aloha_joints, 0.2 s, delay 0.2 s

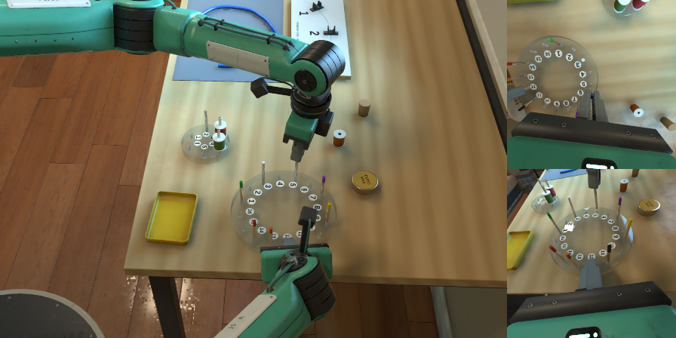R joints 75 27 -93 73 -51 45 -68, 690 -3 35, 2 79 -61, 100 -2 0, 0. L joints 76 20 -69 62 72 -103 13, 726 164 93, -10 4 -99, 43 90 0, 5. Torso joints 546. Camera 575 -607 918, 6 67 -74, 100 -9 0
[1.327, 0.347, -1.206, 1.080, 1.259, -1.805, 0.228, 0.04, 1.314, 0.476, -1.623, 1.266, -0.887, 0.779, -1.192, 0.00, 0.546]

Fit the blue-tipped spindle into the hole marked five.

[1.320, 0.348, -1.207, 1.077, 1.255, -1.797, 0.223, 0.00, 1.312, 0.471, -1.631, 1.259, -0.893, 0.778, -1.189, 0.00, 0.546]
